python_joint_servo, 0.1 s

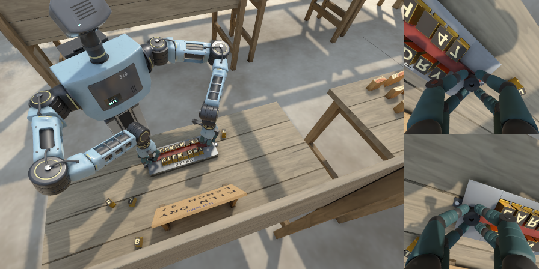R joints 89 27 -111 126 -104 73 -163, 300 -48 919, 0 -1 -100, 10 99 -1, 7, tips 19 -11 131, 19 12 131, -19 13 131, -19 -12 131. L joints 79 59 -97 114 -103 77 164, 422 225 919, 0 0 -100, -30 95 0, 11, tips 19 14 131, 19 -14 131, -19 -12 132, -19 12 131. Torso joints 761. Base. Camera 797 -151 1791, -41 36 -84, 68 74 -1
right.servo_j([1.556, 0.466, -1.943, 2.196, -1.810, 1.281, -2.844])
right.gripper.move(0.007)
right.move_thumb(0.019, -0.011, 0.131)
right.move_index(0.019, 0.012, 0.131)
right.move_middle(-0.019, 0.013, 0.131)
right.move_ring(-0.019, -0.012, 0.131)
left.servo_j([1.372, 1.022, -1.689, 1.982, -1.793, 1.351, 2.866])
left.gripper.move(0.011)
left.move_thumb(0.019, 0.014, 0.131)
left.move_index(0.019, -0.014, 0.131)
left.move_middle(-0.019, -0.012, 0.132)
left.move_ring(-0.019, 0.012, 0.131)
torso.move(0.761)
base.move(0.000, 0.000, 0.000)

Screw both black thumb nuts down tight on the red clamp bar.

right.servo_j([1.556, 0.466, -1.943, 2.196, -1.810, 1.281, -2.845])
right.gripper.move(0.000)
right.move_thumb(0.019, -0.006, 0.131)
right.move_index(0.019, 0.007, 0.131)
right.move_middle(-0.019, 0.008, 0.131)
right.move_ring(-0.019, -0.007, 0.131)
left.servo_j([1.372, 1.023, -1.689, 1.983, -1.793, 1.352, 2.865])
left.gripper.move(0.002)
left.move_thumb(0.019, 0.009, 0.131)
left.move_index(0.019, -0.009, 0.131)
left.move_middle(-0.019, -0.012, 0.131)
left.move_ring(-0.019, 0.012, 0.130)
